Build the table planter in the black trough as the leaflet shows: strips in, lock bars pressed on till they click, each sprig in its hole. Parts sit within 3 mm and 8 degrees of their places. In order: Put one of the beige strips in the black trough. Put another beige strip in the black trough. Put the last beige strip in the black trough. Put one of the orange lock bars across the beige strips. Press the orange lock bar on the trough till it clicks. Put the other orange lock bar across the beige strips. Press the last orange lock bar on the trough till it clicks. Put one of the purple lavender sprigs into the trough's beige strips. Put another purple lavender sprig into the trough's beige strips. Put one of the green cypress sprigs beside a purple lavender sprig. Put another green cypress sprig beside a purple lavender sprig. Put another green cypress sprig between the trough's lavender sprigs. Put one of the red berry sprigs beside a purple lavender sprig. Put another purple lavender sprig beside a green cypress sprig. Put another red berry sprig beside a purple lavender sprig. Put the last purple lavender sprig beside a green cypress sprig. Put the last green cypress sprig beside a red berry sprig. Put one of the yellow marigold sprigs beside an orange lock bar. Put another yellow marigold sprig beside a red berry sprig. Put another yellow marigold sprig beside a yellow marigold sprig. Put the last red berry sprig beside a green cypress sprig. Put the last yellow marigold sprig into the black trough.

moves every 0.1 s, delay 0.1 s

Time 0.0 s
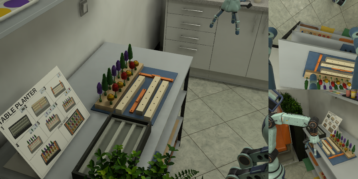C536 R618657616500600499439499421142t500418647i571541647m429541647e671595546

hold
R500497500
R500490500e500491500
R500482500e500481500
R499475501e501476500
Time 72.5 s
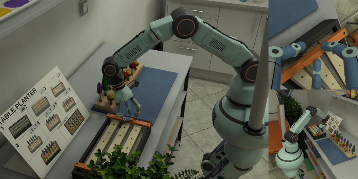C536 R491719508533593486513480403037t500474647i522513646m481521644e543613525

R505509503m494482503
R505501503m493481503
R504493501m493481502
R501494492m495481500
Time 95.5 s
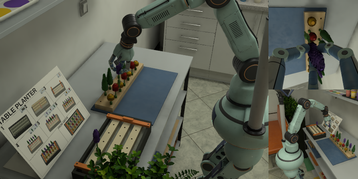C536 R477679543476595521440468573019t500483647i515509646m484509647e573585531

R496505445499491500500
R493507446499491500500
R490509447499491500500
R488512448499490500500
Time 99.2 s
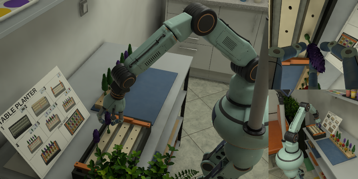C536 R467707486473596511418471549033t500475647i521512647m478512647e554602508

hold
R500481501
R501465504t500494500i505503500m495503500
R504465518t500493500i506504500m494504500
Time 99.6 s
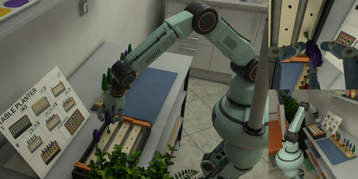C536 R467702487472595511418471549034t500475647i522513647m478512647e556601509

R506475535i505503500
R507484546
R508489551
R508491551
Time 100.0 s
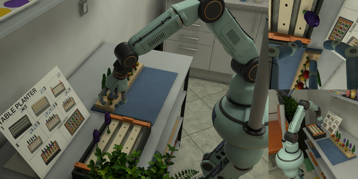C536 R470692502472595510418471549048t500468647i527516647m472516647e562593516

R508490552
R509490552
R509491552
R508492552
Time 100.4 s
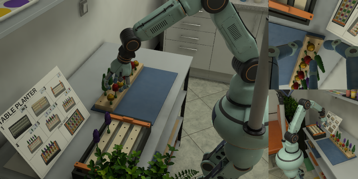C536 R474688525472595510418471549048t500468647i527516647m472516647e568588526

R507492550501499499500
R505496548501494497500
R502499546502489496500
R500502543502485495500
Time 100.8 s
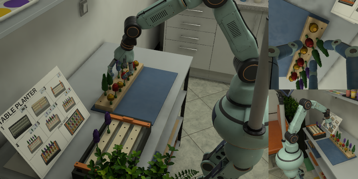C536 R476685547474596509414473544048t500468647i527516647m472516647e571586534

R500503542501483495500
R501504540501482496500
R502503539501482497500
R503503539500482498500
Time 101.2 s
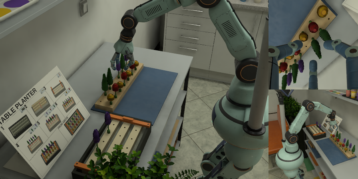C536 R477686565478597504405478520048t500468647i527516647m472516647e568589542

R503502538499482499500
R504502538499482500500
R504501538500482501500
R505500537500482502500
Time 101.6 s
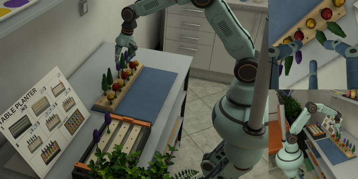C536 R478687581479598497403479494048t500468647i527516647m472516647e567592550

R506500535499482503500
R507500535499482503500
R508499535500482504500
R508498535501482505500
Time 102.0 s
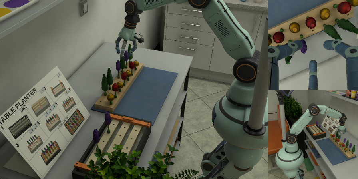C536 R481687597476597489409474468048t500468647i527516647m472516647e566596559

R509498534501483506500
R510498533501483507500
R510497532501484508500
R510496532502484508500
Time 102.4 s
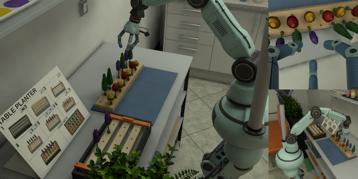C536 R484686610471595484421468448048t500468647i527516647m472516647e568599568

R511498533503485508500
R511504536502488507500
R510512540502491505500
R509521543501495503500
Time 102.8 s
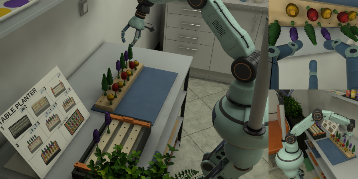C536 R490686627464591480440461430048t500468647i527516647m472516647e570603577

R507527543
R506529543
R506528541
R504517525
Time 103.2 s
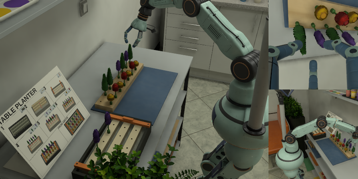C536 R493698645463590479443460428048t500468647i527516647m472516647e568618590

R502506509
R500499500
hold
hold
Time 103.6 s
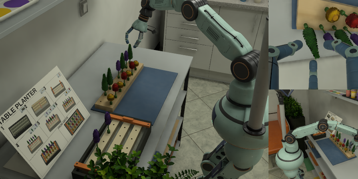C536 R494701650463590479443460428048t500468647i527516647m472516647e568625595

hold
R495515499
R491530498501499499500
R492533499
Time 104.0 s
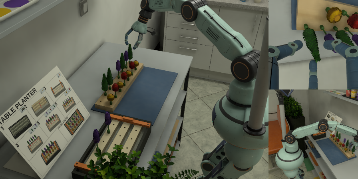C536 R492705649463591479443460428048t500468647i527516647m472516647e568626595

R495525499500500500500
R497522498
R497520498
R497512499
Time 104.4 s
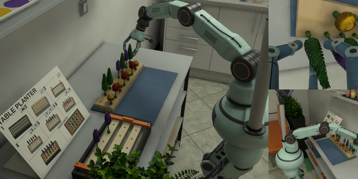C536 R490717649464591479443461428048t500468647i527516647m472516647e565633596

hold
hold
R501500500t500505500i495497500m505497500
hold
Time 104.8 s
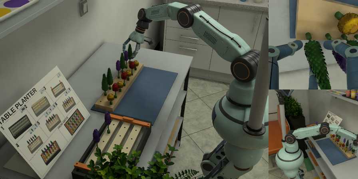C536 R490719649464591479443461428048t500468647i527516647m472516647e564634596

Rt500505500
Rt500505500i495497500m505497500
Rt500505500i495497500m505497500
Rt500505500m505497500
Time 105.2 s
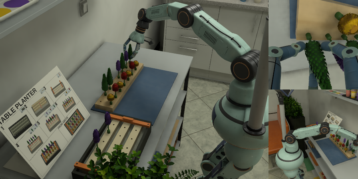C536 R490719649464591480443461428035t500475647i522513647m478513647e564634596

Rt500502499i498499499m502499499
Rt500504498i493496497m507496497
Rt500508497i489494495m511494495
Rt500509496i488493494m512493494
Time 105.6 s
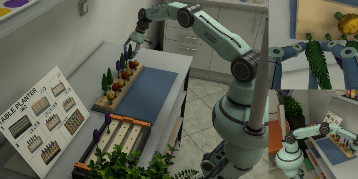C536 R490719649464591479443461428032t500476647i521512647m479512647e564634596

Rm511494495
hold
Rt500508497m511495495
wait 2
R500487499
R501473498
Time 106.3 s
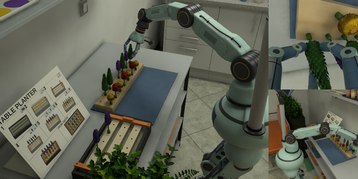C536 R490719649464591479443461428030t500477646i520511646m479511646e564634596

R508465492500501500500
R517463484500502500500
R524462477500503500500
R527465470500503499500
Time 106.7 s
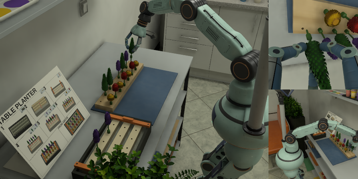C536 R493705645463591480442461429030t500477646i520511646m480511646e568621592

R522471462500503499500
R513478454499504499500
R503488449499504499500
R496495446500503499500m511496496
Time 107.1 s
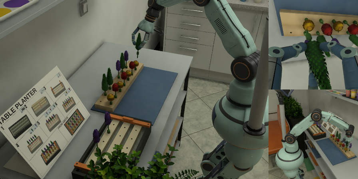C536 R502693632462591483438461432030t500477646i520511646m480511646e576599578

R491499446500503499500
R490500446499503500500
R490500447499503500500
R490500447499503500500
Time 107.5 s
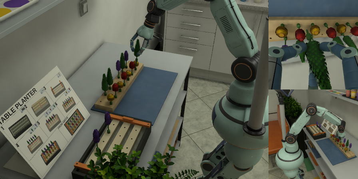C536 R499691606462591485434462436030t500477646i520511646m480511646e578589564

R491500446500503500500
R491501445500504500500
R490500446499504500500
R490500447499503500500
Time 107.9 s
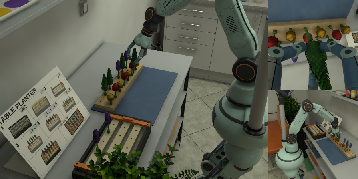C536 R495691582461591488430462439030t500477646i520511646m480511646e580584552

R490500447500503500500
R490500447500503500500
R491500447499503500500
R491500446499503500500
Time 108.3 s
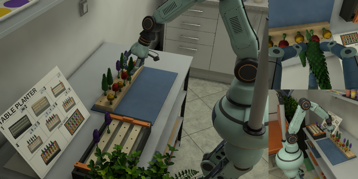C536 R490691559461591490427462443030t500477646i520511646m480511646e582581543

R490500447500504500500
R490500446500504500500
R490500446499503500500
R490500446499503500500
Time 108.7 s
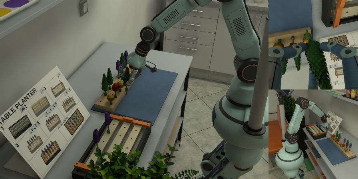C536 R486691536460591492424462447030t500477646i520511646m480511646e581581535

R490500447499504500500
R490500447499504500500
R490500446499504500500
R490500446500504500500
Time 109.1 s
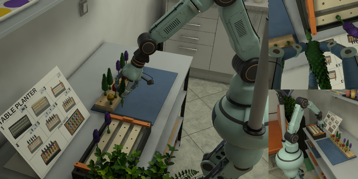C536 R482691515460592494421462451030t500477646i520511646m480511646e577582527

R490500447500503501500
R490500446499503501500
R491500446499504500500i488495495m511496496
R490500447499504500500
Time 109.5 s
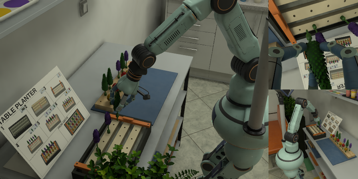C536 R477691488460591496419462456030t500477646i520511646m480511646e572586517

R489501447500503500500
R488501447500503500500
R481503451499503501500
R472506457499504501500
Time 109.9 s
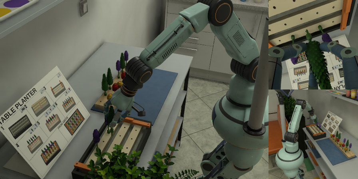C536 R473692465460592499416463460030t500477646i520512646m480512646e565594505

R462510465500504501500
R457513474500503501500
R468521485499502501500
R482526493
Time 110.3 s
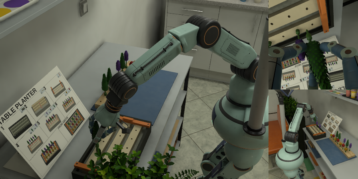C536 R458696449460592501414463465030t500477646i520512646m480512646e554611493

R493517498
R498505500500500501500
R500500501
hold
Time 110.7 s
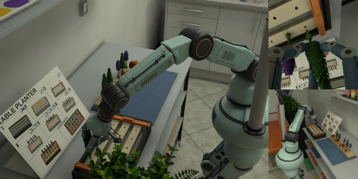C536 R453703447459591501414462466030t500477646i520512646m480512646e549618490

hold
R503500499499500498500
R505500498498500495500
R502502499
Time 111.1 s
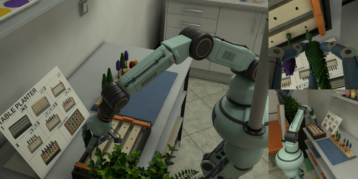C536 R454703447460592501414463466030t500477646i520512646m480512646e549618491

R498505501
R497506501
R497505501
R498504501
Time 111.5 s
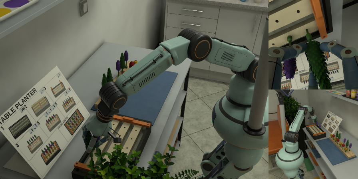C536 R454705447463593499412465467030t500477646i520512646m480512646e548620491

R499504500
R500503500
hold
hold
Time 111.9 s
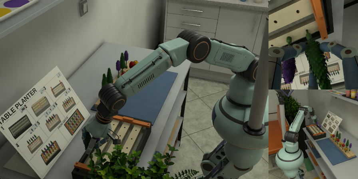C536 R453706447463593499412465467030t500477646i520512646m480512646e548621491

R500506500
R501511500
R500513500
R500512500t500505498i491495496m509498497
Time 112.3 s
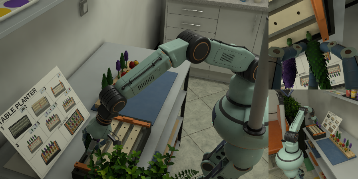C536 R453708447463593499412465467030t500477646i520512646m480512646e547622490

R500507500t500502499i497498499m503499499
R500502500t500499500i501500500m499500500
Rt500496500i503501500m497501500
Rt500495500i504502500m496502500
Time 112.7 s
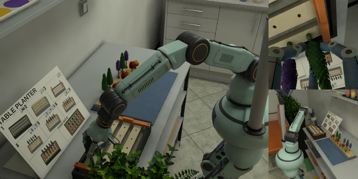C536 R454712447463593499413465467032t500477646i521512647m479512647e547623490

Rt500491500i507504500m493504500
Rt500494500i505503500m495503500
Rm497502500
hold
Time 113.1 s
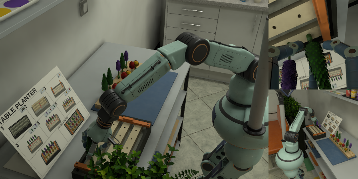C536 R453712447463593499412465467046t500469646i527515647m473515647e547623490

hold
R500481500
R500462500i499500500m501500500
R501452500500500499500t500503499i495497498m505497498
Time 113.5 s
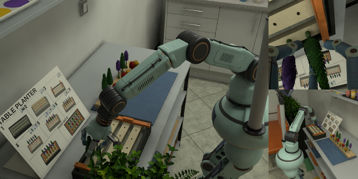C536 R453709447463593499413465467048t500468646i528516647m472516647e547622490

R501452503499500498500t500499501i499500500m501500500
R500458515t500502500i496498499m504498499
R500468531499500498500t500498501i501501501m499501501
R501482544499500498500t500501500m498501500
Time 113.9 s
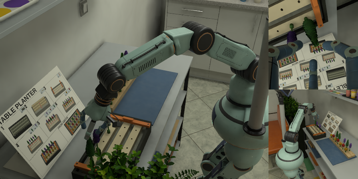C536 R454688452464593498412466467043t500469646i525515646m475515646e551614494

R501494552499500498500i502501501m498501501
R501500554499500498500
R502501554499500498500
R502500554499500498500
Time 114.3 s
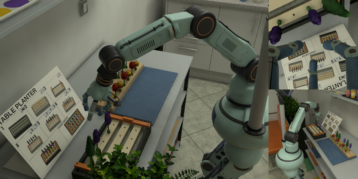C536 R454685471467594496411467467045t500469646i526515647m473516647e553604506

R501499554499499498500
R501500555
R501500553499500498500
R502500553
